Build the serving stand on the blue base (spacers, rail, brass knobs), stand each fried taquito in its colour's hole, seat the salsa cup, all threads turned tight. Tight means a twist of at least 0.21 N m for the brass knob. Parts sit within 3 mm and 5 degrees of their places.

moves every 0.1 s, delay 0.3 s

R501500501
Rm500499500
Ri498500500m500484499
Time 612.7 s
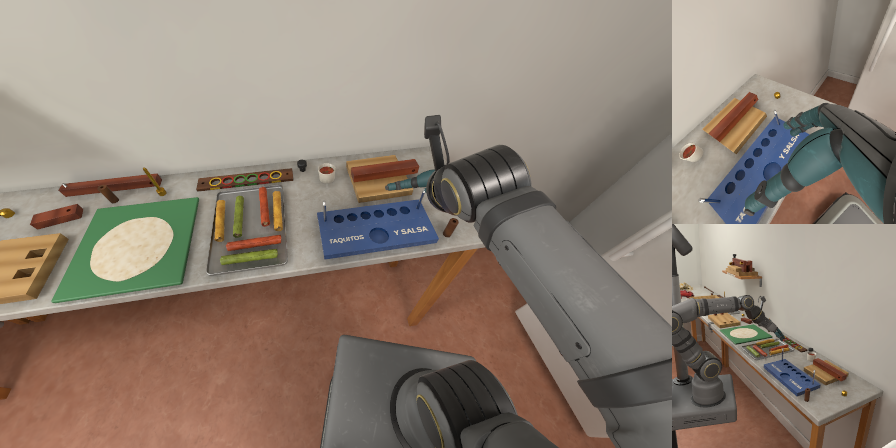C552 R534584332447566554584535541081t513490603i518589604m503590605e553553218 E509553

Ri496500500m500463488
Ri496500500m501453468
Ri497500500m502465463
Rm501485473
hold
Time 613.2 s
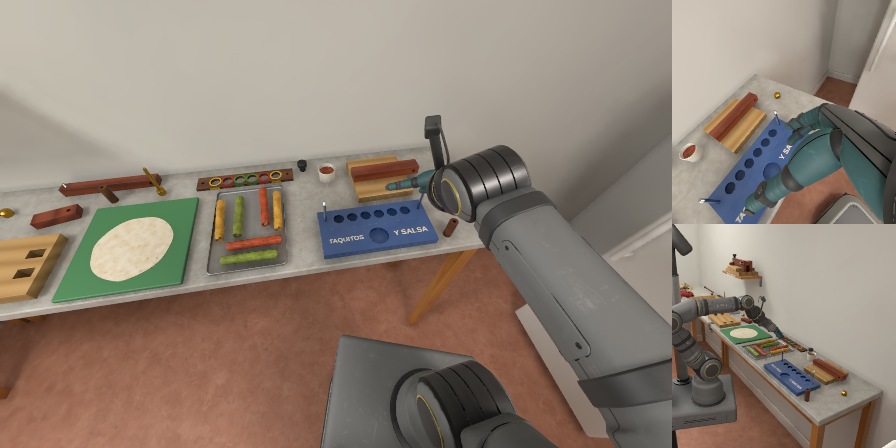C552 R534584332447565554584535541073t513490603i515589604m503561599e553553218 E509553

Rm500499494
hold
B501503501
B502510505
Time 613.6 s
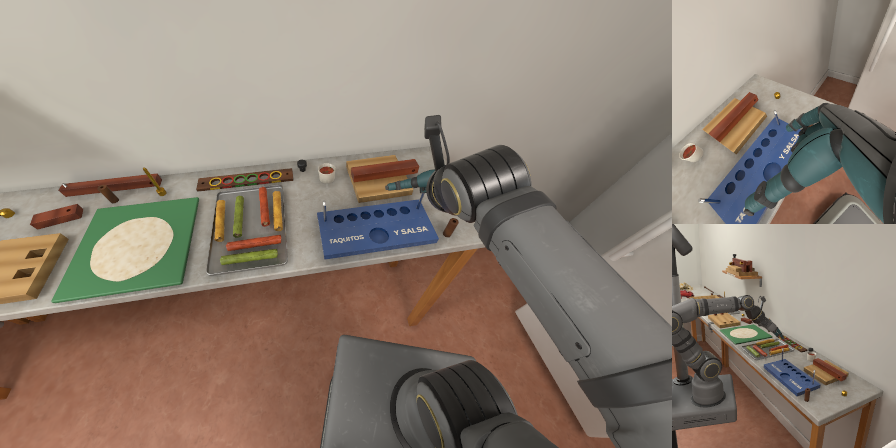C552 R534584332447565554584535541061t513490603i513589604m505537566e553553218 E509553

B504521511
B506532517
B507542522
B509550526
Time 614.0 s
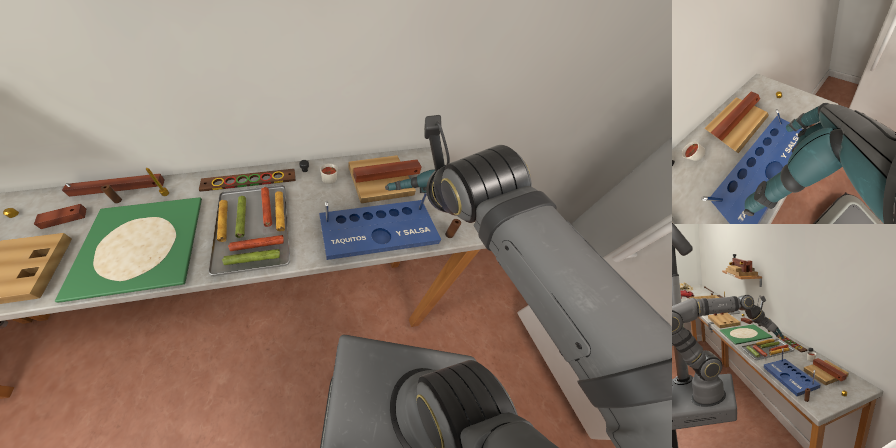C552 R533584332447565554584535541061t513489603i513589604m505536563e554554218 E509553

B510557530
B511562533
B511567535
B511570536
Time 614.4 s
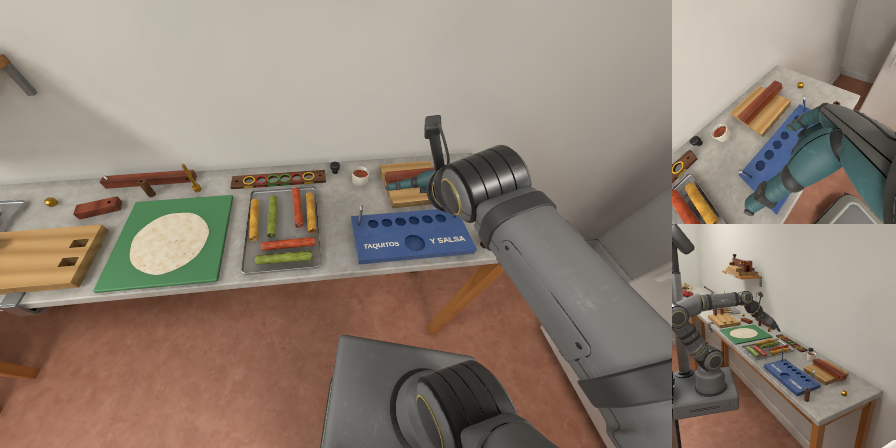C552 R533584332447565554584535541061t513489603i513589604m505536563e556553217 E509553

B511570537
B511569536
B511566534
B511561532
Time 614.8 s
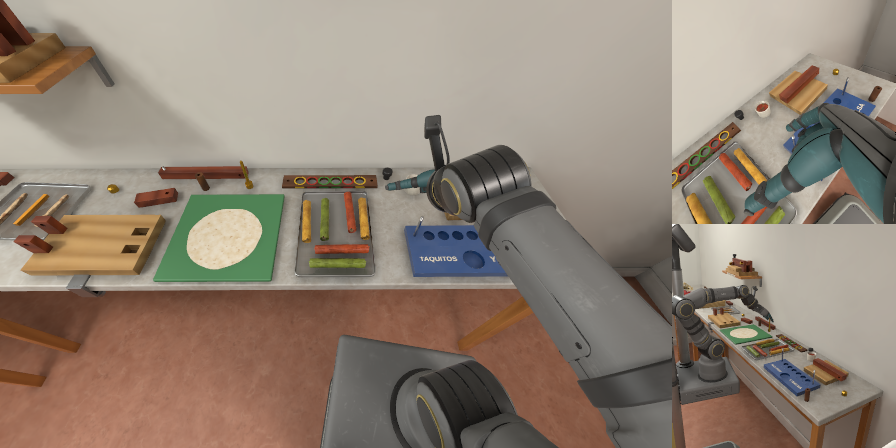C552 R534584332447566554584535541061t513489603i513589604m505536563e557553216 E509553

B510555529
B508548525
B507539520
B505529515
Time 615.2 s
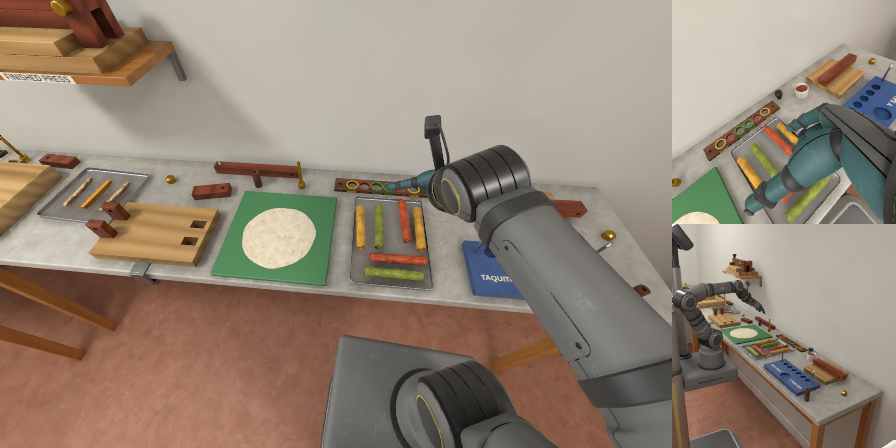C552 R534584332447566554584535541061t513489603i513589604m505536563e556553216 E509553

B504518510
hold
hold
hold
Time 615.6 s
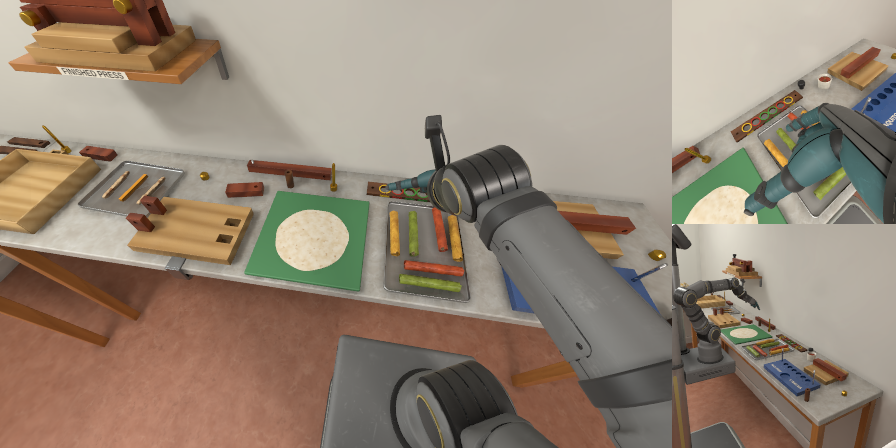C552 R534584332447566554584535541061t513489603i513589604m505536563e555553217 E509553

hold
hold
hold
hold
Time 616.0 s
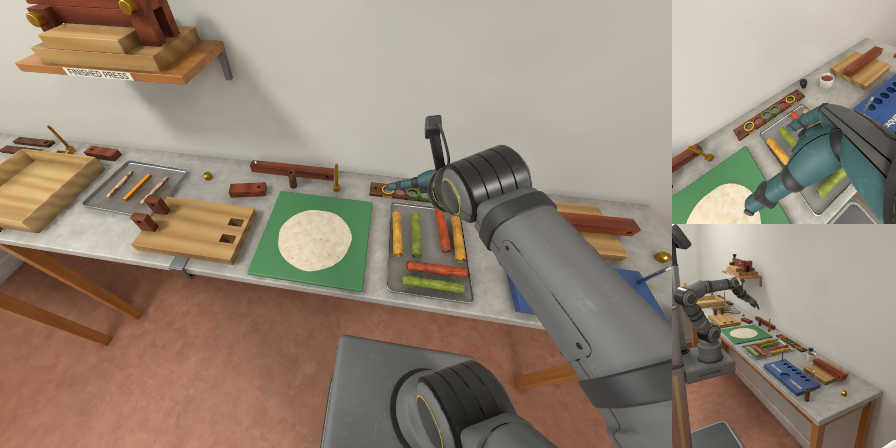C552 R534584332447565554584535541061t513489603i513589604m505536563e553553218 E509553

R491507511500498499500t500505501i500495501
R481515522501496497500t500511501i500490501
R470523534502494495500t500513501i500488501
R465527539502493495500t500513500i500487500
R462529542502492495500t500511500i500487500
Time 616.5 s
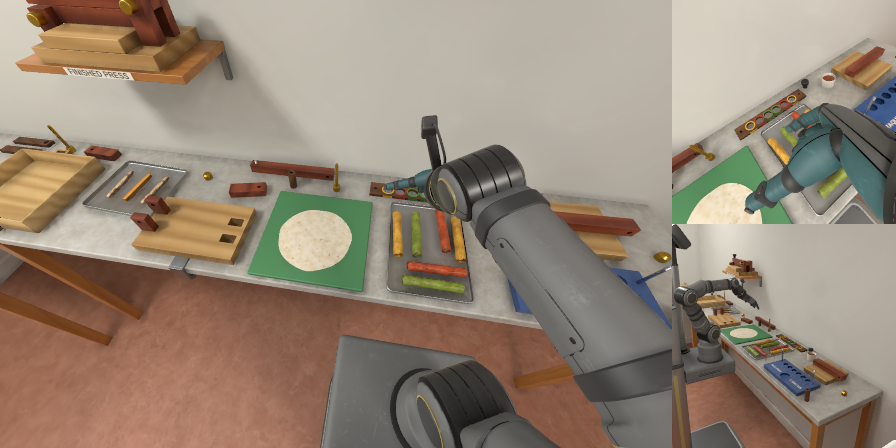C552 R532585334447566553584534542056t513492604i513585605m505536563e553553219 E509553

R462530543503492495500t500512500i500488500
R461530544503492494500t500506500i500496500m500500499
R461530543504492495500t501515498i501487498m500500498
R461530543504492495500t500501500i500498500m501500500
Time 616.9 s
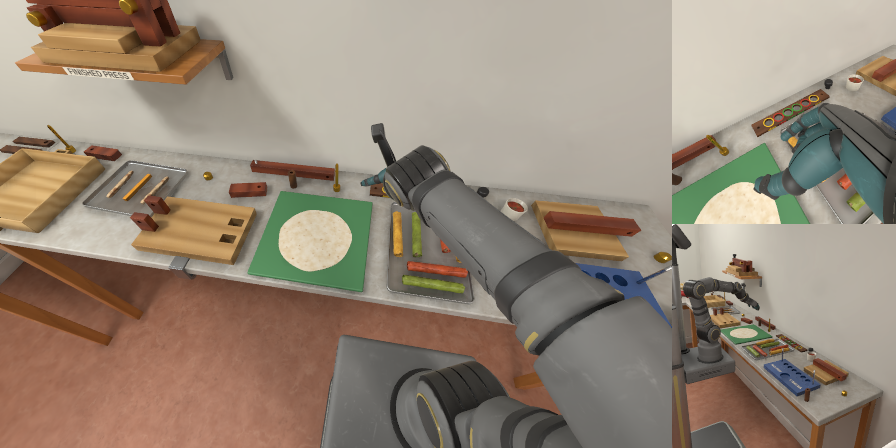C552 R519595347447568550582527550032t513508605i513569605m505536563e548547233 E509553

R461530543504492495500t500501500i500497500
R461530543504492495500i499504501m500500501
R461530543504492495500
R461529543504492495500
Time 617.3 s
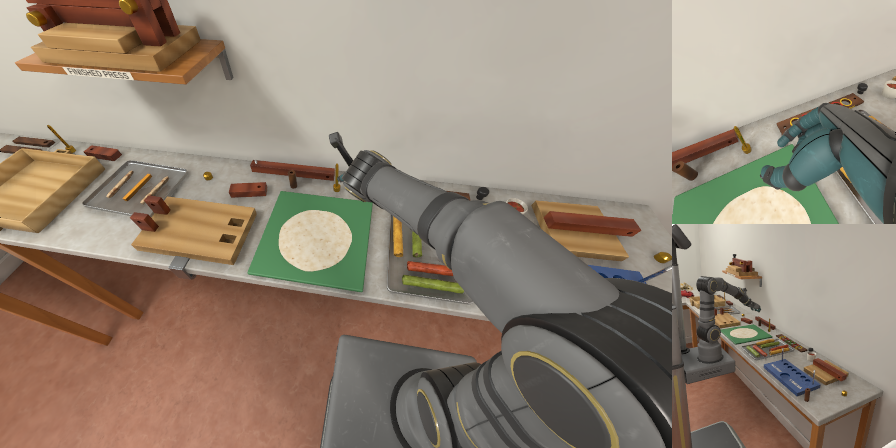C552 R505606362447570547578520559019t513517604i513560605m505536562e541544253 E509553

R461529543504492495500
R461529543505492495500
R462530543505492495500
R463531542505493496500
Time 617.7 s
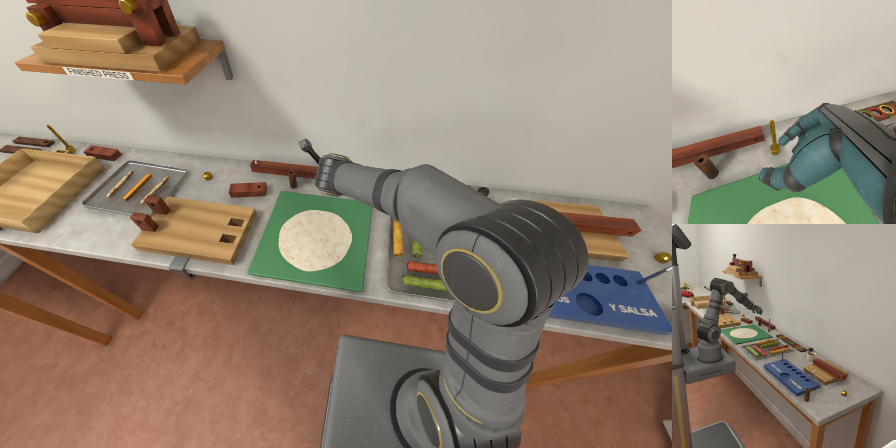C552 R490617377447572545573512567021t513516604i513563606m505536562e536549274 E509553

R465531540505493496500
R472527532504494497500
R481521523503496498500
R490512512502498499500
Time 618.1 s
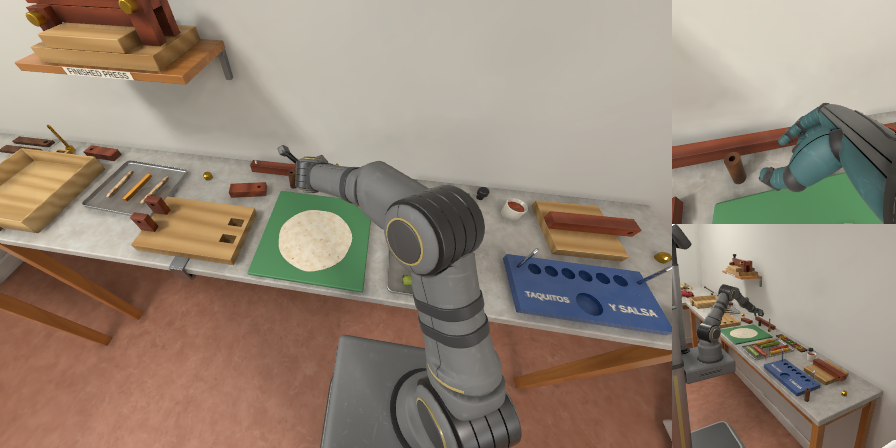C552 R476628392447573543567505574021t513516604i513563606m505536562e528561291 E509553

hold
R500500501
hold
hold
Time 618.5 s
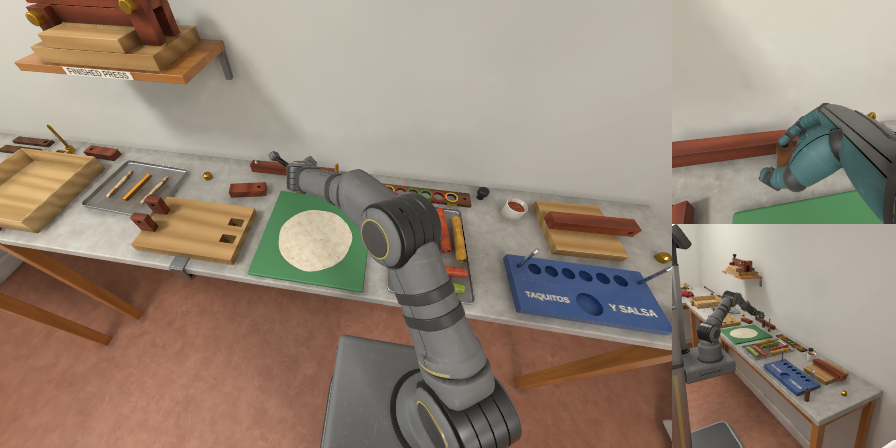C552 R469636400447573542563501577021t513516604i513563606m505536562e522573299 E509553

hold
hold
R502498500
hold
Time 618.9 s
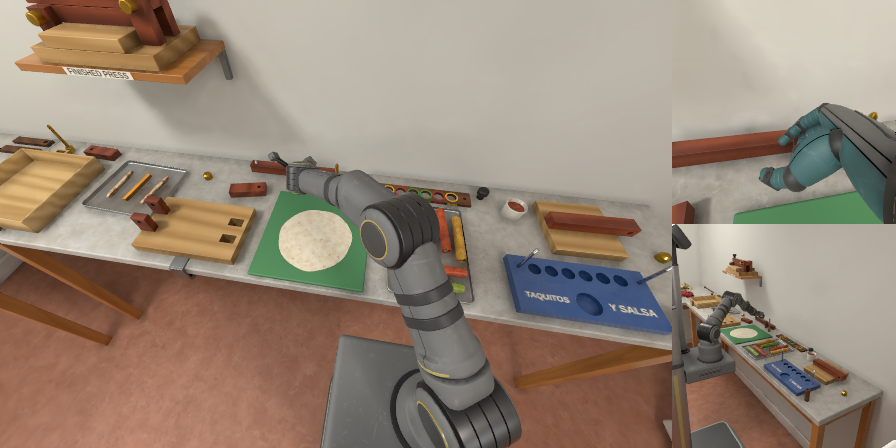C552 R469636400447573543563500578021t513516604i513563606m505536562e521573299 E509553

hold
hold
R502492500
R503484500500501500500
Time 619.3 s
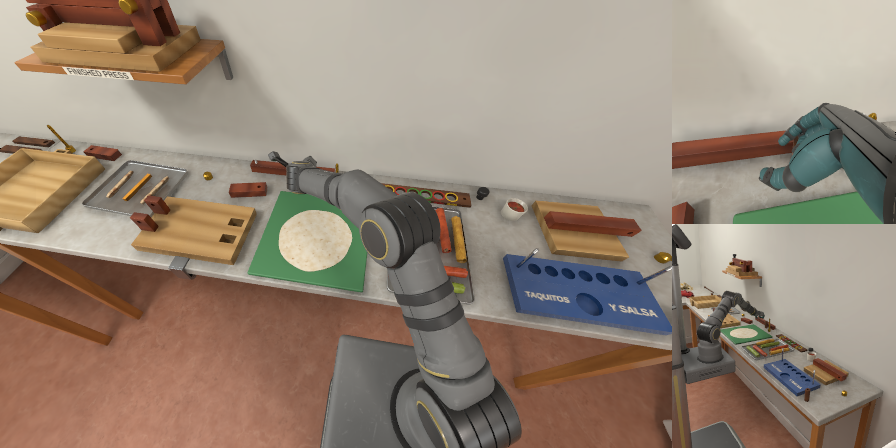C552 R469636400447573543563500578021t513516604i513563606m505536562e521573299 E509553

R511475497500504500500
R521470494500508500500
R534468490500514500500
R543470488500518500500
R548474487500520500500
